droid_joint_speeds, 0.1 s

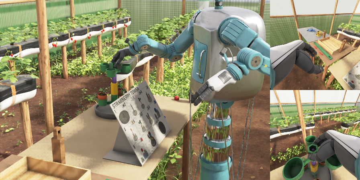R joints 25 40 -26 119 -2 -94 119, 527 -339 1039, 64 15 -75, 23 -97 1, 33, tips 15 22 125, 22 70 125, 5 70 126. L joints -49 35 74 130 75 -61 48, 280 522 1111, 49 -41 -76, -65 -76 0, 53, tips 15 -13 124, 21 -81 125, 4 -81 125. Torso joints 395. Base. Camera 651 1690 1520, -11 -95 -30, -99 12 0

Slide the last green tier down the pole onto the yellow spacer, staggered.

[-0.17, 0.01, -0.18, -0.27, -0.17, 0.38, 0.27, 0.81, 0.000, 0.000, 0.000, 0.000, 0.000, 0.000, 0.000, 0.000, 0.000, 0.00, 0.00, 0.00, 0.00, -0.01, 0.00, 0.00, 0.44, 0.000, 0.000, 0.000, 0.000, 0.000, 0.000, 0.000, 0.000, 0.000, 0.002, 0.000, 0.000, 0.00]
